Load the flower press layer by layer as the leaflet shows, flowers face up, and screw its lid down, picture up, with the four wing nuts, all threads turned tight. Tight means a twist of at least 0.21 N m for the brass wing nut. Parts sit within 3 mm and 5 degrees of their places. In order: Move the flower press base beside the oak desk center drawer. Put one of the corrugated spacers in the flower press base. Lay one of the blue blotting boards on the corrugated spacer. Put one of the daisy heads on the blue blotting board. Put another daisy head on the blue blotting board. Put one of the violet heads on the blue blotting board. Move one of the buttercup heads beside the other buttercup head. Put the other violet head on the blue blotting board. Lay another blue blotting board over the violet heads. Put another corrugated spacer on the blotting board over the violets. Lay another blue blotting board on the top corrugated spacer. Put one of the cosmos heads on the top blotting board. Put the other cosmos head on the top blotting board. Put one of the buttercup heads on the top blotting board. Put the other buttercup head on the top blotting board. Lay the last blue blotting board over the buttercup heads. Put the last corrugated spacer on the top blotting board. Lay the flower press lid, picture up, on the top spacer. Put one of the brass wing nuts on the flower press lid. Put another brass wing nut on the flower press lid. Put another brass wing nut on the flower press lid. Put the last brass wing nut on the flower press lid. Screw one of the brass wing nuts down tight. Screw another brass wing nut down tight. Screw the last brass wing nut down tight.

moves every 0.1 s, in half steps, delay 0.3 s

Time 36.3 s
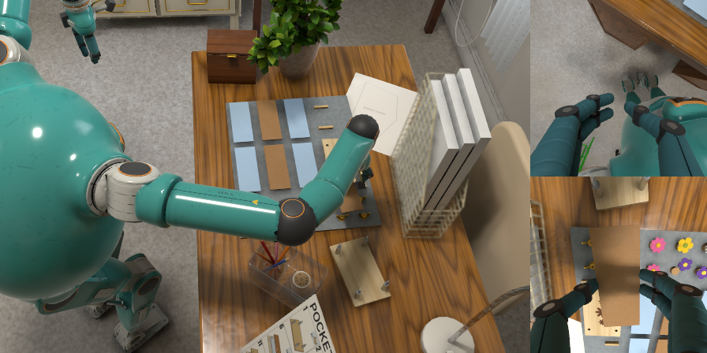C556 R560791439500600500402500478053t500465645i512535646m488535646e519726376 L402735493500600500551500414013t500516646i512486647m488486647e358694550

hold
hold
R503500483
R507502464500498500500
R511502442
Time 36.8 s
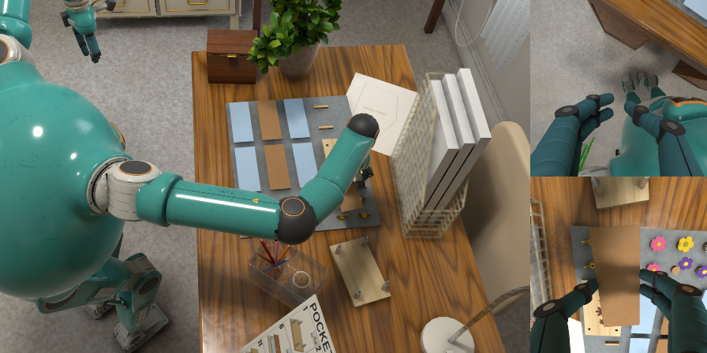C556 R560791439500600500402500478053t500465645i512535646m488535646e519726376 L402735493500600500551500414013t500516646i512486647m488486647e358694551

R514504422500496500500
R519506401500494500500
R522506388500494500500
R523506382500494500500
R523506385499492498500
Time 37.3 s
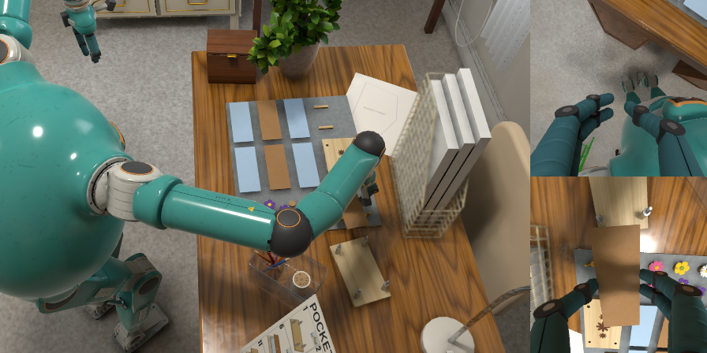C556 R563792425500600500403500476053t500465645i512535646m488535646e517724368 L402735493500600500551500414013t500516646i512486647m488486647e358694550

R518504400
R515502417498496501500
R511502442
R508502463500498500500
R505502482
